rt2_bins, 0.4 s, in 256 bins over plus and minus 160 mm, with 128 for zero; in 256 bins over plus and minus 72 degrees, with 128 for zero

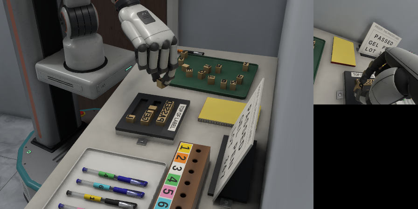R 550 -236 92, 6 -4 -100, 96 -29 7, 3, tips 29 47 177, 30 84 178, 7 57 90, -14 54 83, -30 54 78. Camera 1029 -981 598, -46 70 -55, 84 54 -2

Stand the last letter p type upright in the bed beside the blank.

0 133 107 122 128 127 160 254 128 128 128 128 128 128 128 128 128 128 128 128 128 128 128
